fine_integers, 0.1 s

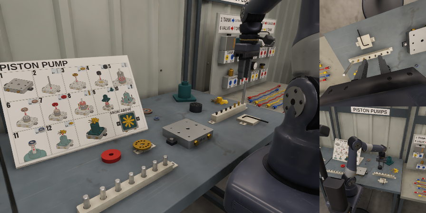R 361 -256 195, 0 0 -100, 0 100 0, 32. Base. Camera -19 519 352, 70 -62 -34, -66 -75 1
36105,-25564,19528,18,-31407,-16,3217,0,0,0

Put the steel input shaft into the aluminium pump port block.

37814,-31600,18591,14,-31418,108,3217,3,6,-2
